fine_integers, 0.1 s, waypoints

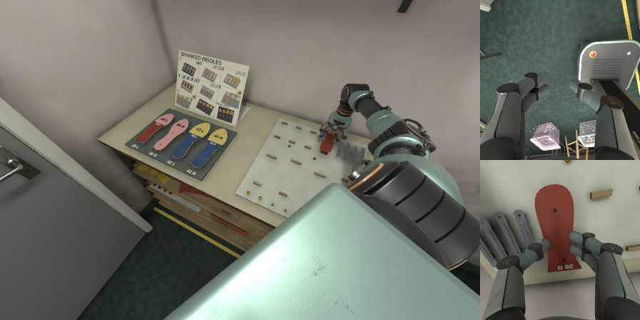R 352 -747 898, 0 0 -100, 94 34 1, 29, tips 0 -24 145, 12 22 146, -12 23 146. L 206 288 775, -3 13 -99, -11 -99 -12, 30, tips 0 24 145, 12 -23 147, -12 -23 147. Base. Head -36 52. Camera 110 -49 1512, 50 -36 -79, -59 -81 0
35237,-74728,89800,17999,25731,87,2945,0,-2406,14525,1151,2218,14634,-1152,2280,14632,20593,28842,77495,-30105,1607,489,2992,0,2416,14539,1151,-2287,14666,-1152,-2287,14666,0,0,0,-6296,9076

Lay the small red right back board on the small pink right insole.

35215,-74719,89842,18004,25734,-59,1449,0,-834,13947,1151,1106,14251,-1152,1084,14235,20546,28869,77483,-30160,1524,514,2997,0,2368,14490,1152,-2331,14620,-1152,-2331,14620,1245,1563,85,-6288,9077
